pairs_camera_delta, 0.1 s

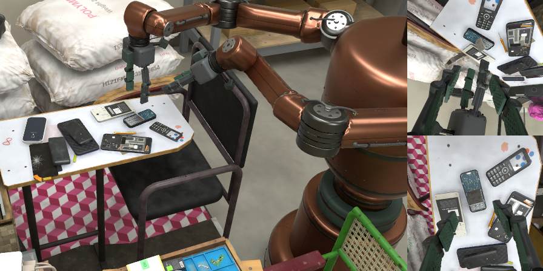R -215 -143 1668, -11 76 64, 64 55 -54, 68. L -89 -160 1585, -68 25 69, -50 52 -69, 57. Camera 1116, 11 -76 -65

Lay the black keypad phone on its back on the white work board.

R: position x=+6 y=-22 z=-14 rotation rx=-0.1 ry=+0.2 rz=-0.3 grip=+12 | L: position x=+0 y=+0 z=+0
